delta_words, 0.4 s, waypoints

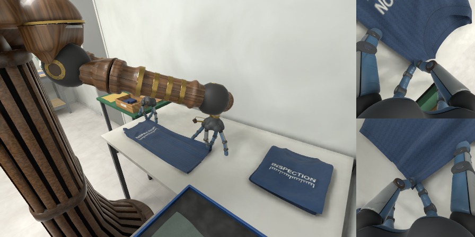R 134 651 860, -20 96 -21, 68 29 68, 0, tips 0 -9 180, 128 0 171, 1 10 180, -116 0 177. L -308 653 1297, -21 96 -21, -67 -29 -68, 0, tips 0 7 180, 115 0 177, 0 -11 179, -116 0 177. Base. Camera 694, -4 47 88, 100 8 0

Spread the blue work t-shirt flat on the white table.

R left 17 up 25 near 20 tipaway 0 open 1t500527482i501500499m500463473r500500500 L left 19 up 26 near 18 tipnear 1t500474483m499535474r500500500 B500500500
